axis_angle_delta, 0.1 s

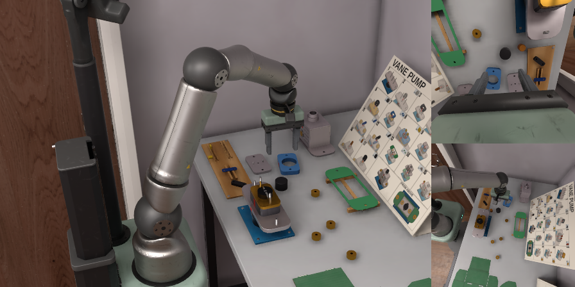R 442 223 981, -1 -1 -100, -100 4 0, 67. Base. Camera -107 -1229 1993, 20 82 -54, 96 -27 -5

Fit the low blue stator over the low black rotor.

position: 2.5 3.8 -2.2; rotation: 0.08 -0.09 -0.99 6.0
base: 0.0 0.0 0.0
